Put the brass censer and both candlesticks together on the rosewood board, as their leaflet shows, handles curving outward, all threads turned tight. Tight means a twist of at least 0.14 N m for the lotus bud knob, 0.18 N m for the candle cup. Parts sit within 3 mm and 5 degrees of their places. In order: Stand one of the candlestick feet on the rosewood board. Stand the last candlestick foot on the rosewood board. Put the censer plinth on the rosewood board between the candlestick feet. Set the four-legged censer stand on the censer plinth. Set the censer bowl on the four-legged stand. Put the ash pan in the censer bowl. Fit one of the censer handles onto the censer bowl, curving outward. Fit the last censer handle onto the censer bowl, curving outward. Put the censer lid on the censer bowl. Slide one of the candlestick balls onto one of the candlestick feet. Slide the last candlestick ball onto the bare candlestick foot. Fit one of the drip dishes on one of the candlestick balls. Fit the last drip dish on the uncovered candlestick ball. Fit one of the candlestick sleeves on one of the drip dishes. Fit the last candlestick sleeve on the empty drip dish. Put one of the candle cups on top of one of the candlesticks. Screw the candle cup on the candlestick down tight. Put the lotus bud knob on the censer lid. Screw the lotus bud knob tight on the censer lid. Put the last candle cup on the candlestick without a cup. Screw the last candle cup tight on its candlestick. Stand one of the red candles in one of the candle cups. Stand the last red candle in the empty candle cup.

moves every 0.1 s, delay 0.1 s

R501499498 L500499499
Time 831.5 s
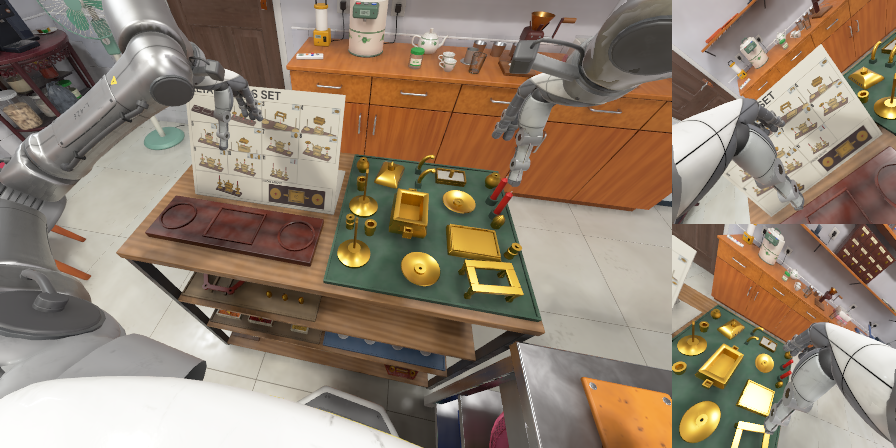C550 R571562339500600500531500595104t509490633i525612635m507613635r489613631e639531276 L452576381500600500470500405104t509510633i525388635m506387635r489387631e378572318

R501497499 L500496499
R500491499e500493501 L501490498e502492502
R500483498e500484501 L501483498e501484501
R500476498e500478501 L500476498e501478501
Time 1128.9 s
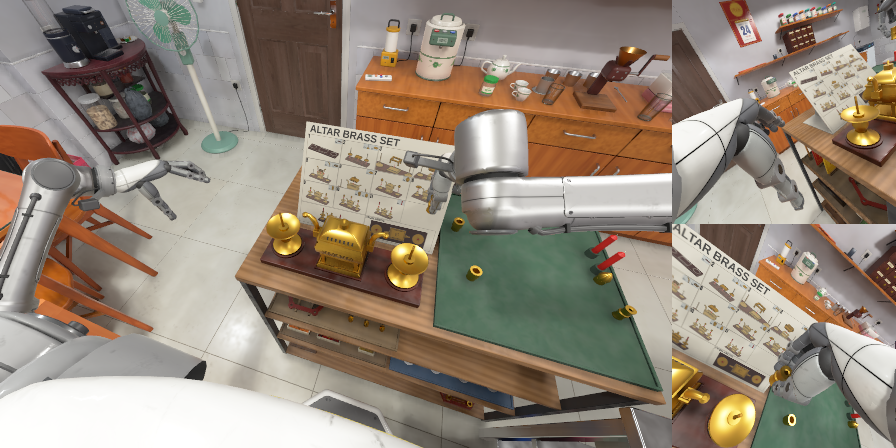C550 R551597346498600500534501594014t516534634i526564636m507564635r489546560e630544289 L410617370544589512445537426104t509510633i525388635m506387635r489387631e372609264

R445499507500493501500t500517494e458502534
R445498508501493501500t500517495e457499531
R445498508501492501500t500518495e456500528
R445498508501492501500t500518495e455502525
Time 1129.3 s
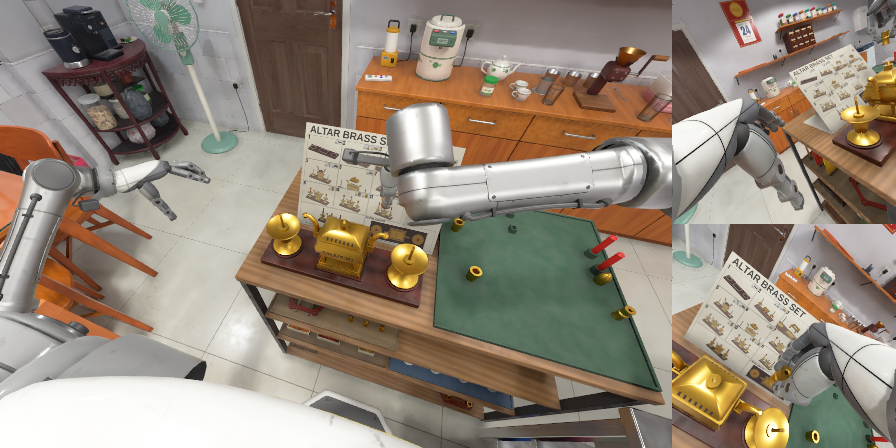C550 R527598350498600500524501597014t516533634i526564636m507564635r489546560e613545304 L410617370544589512445537426104t509510633i525388635m506387635r489387631e373609263

R445498508501492501500t500518494e454502522
R445499507500492501500t500518494e453502519
R445498507500493501500t500518494e453501517
R445498508501493502500t500517494e453500513 Le500500502
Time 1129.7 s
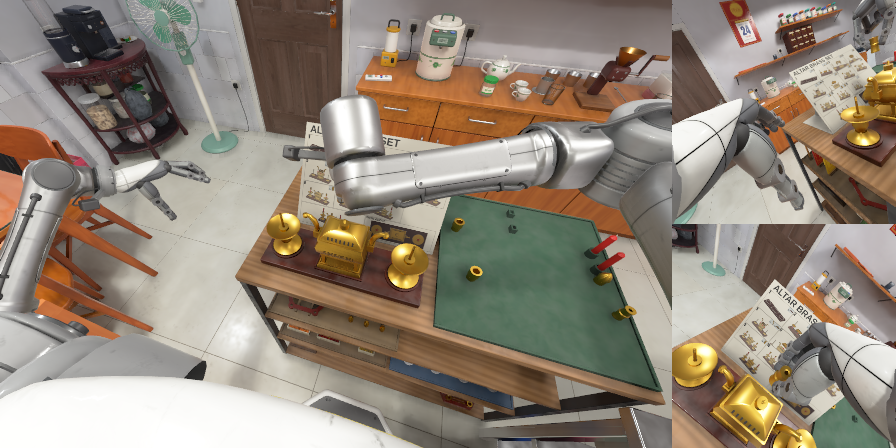C550 R500597355498600498511502599014t516534634i526564636m507564635r489546560e588545315 L410617370544589512445537426104t509510633i525388635m506387635r489387631e373609264

R446498508501492502500t500517494e453501511
R447500508501492502500t500518495e454501508
R450508507501493501500t500518495e454508505
R459516506501495501500t500517495m500494498e462513502
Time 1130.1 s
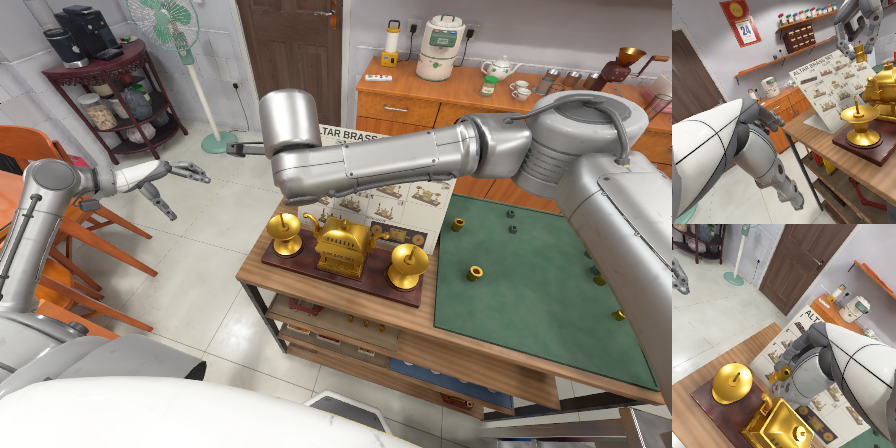C550 R478599359497600498500502600014t516533634i526564636m507564635r489546560e568546318 L410617370544589512445537426104t509510633i525388635m506387635r489387631e373609263

R473524504501496502500t500518495e476517500
R487527502t500518494e488518499
R496524500t500518495m499493497
R500516500t500517495
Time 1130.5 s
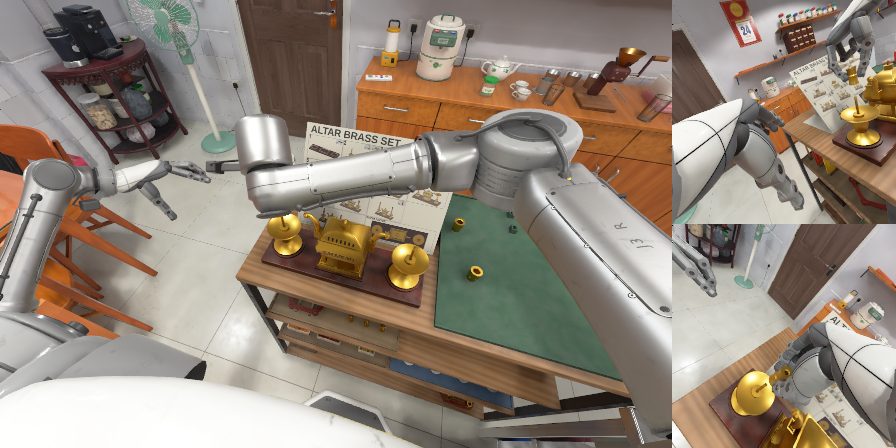C550 R470608360496600498497502600014t516534634i526564636m507564635r489546560e562551318 L410617370544589512445537426104t509510633i525388635m506387635r489387631e373609263

R501509499t500517495
Rt500518494
Rt500518494
Rt500518494
